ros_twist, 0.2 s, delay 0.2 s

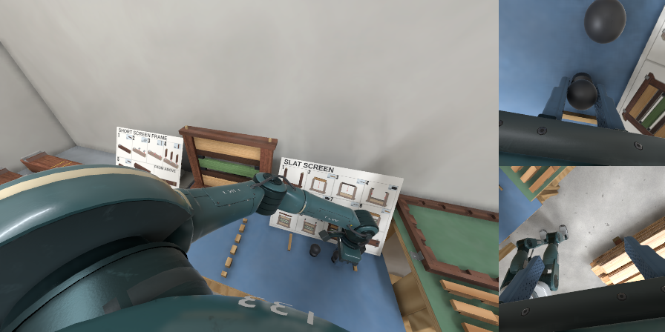R 349 -443 545, 0 0 -100, 0 -100 0, 110. L 506 1 26, 0 0 -100, 91 41 0, 34. Base. Head 42 38. Camera 94 58 649, 59 53 -61, 67 -75 0

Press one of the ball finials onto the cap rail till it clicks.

right_twist: {linear: {x: 0.000, y: 0.000, z: 0.000}, angular: {x: 0.00, y: 0.00, z: 0.00}}
right_gripper: {position: 0.110}
left_twist: {linear: {x: -0.007, y: 0.036, z: 0.152}, angular: {x: 0.00, y: 0.00, z: 0.00}}
left_gripper: {position: 0.000}
cmd_vel: {linear: {x: 0.000, y: 0.000}, angular: {z: 0.00}}
head: {pan: 0.00, tilt: 0.00}
